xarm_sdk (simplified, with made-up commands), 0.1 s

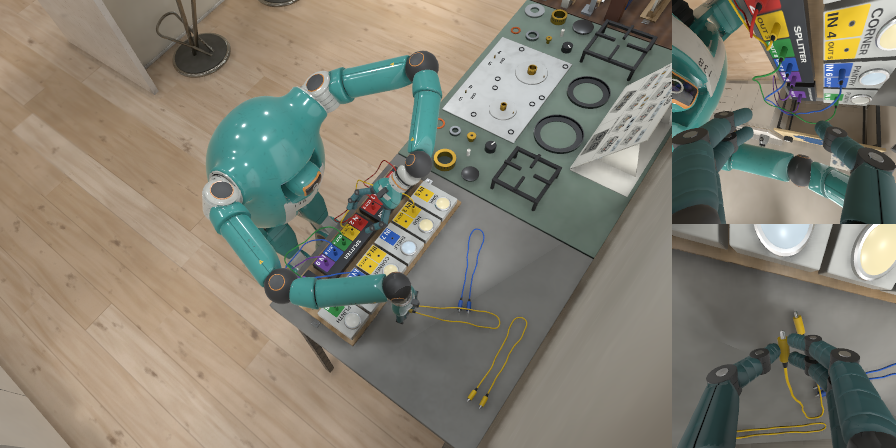R 627 -130 55, 3 14 -99, -26 96 12, 6, tips 0 -12 145, 12 11 146, -12 12 146. L 393 -20 199, -39 -66 -64, 92 -34 -20, 69, tips 0 43 145, 12 -42 146, -12 -42 146. Base. Camera 915 -516 1475, -39 30 -87, 77 62 -13
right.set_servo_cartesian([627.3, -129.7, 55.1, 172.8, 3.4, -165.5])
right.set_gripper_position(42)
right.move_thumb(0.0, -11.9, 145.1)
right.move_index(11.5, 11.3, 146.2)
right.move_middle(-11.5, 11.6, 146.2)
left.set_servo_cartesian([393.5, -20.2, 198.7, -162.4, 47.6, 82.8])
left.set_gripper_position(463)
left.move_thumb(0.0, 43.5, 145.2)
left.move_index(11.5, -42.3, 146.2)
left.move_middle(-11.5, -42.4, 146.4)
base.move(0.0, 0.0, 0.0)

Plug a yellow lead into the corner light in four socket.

right.set_servo_cartesian([627.3, -129.9, 97.6, 160.7, 2.4, -182.7])
right.set_gripper_position(0)
right.move_thumb(0.0, 4.6, 137.4)
right.move_index(11.5, -1.2, 140.6)
right.move_middle(-11.5, -0.8, 140.6)
left.set_servo_cartesian([393.6, -20.8, 198.1, -162.3, 47.6, 82.9])
left.set_gripper_position(472)
left.move_thumb(0.0, 44.1, 145.2)
left.move_index(11.5, -43.1, 146.1)
left.move_middle(-11.5, -43.1, 146.3)
base.move(-0.1, 0.0, 0.0)
